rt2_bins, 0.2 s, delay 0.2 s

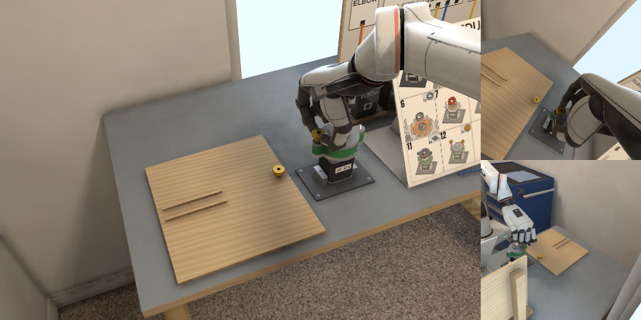R 566 -112 122, 0 0 -100, 99 -15 0, 5, tips 23 47 154, 26 86 155, 9 61 95, -14 57 86, -30 57 77. Camera 107 315 635, 65 -35 -67, -53 -85 -7

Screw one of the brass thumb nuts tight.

0 128 128 128 128 128 91 255 128 125 130 127 131 129 128 129 127 128 128 127 128 129 126
